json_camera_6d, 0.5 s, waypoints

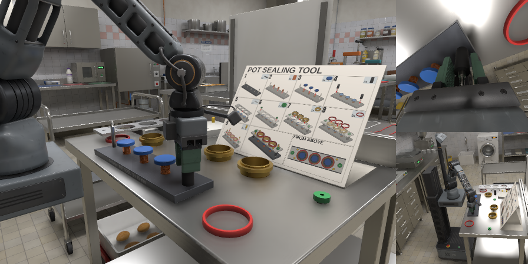R -22 65 576, 1 97 24, 33 23 -92, 34. Base. Camera 273, -1 -97 -24
{"arm": {"position": [-0.022, 0.065, 0.576], "rotation": [0.945, -0.085, 0.316, 0.327, 0.228, -0.917], "gripper": 0.034}, "base": [0.000, 0.000, 0.000]}

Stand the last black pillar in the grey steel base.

{"arm": {"position": [-0.022, 0.037, 0.569], "rotation": [0.944, -0.092, 0.316, 0.329, 0.230, -0.916], "gripper": 0.045}, "base": [0.000, 0.000, 0.001]}
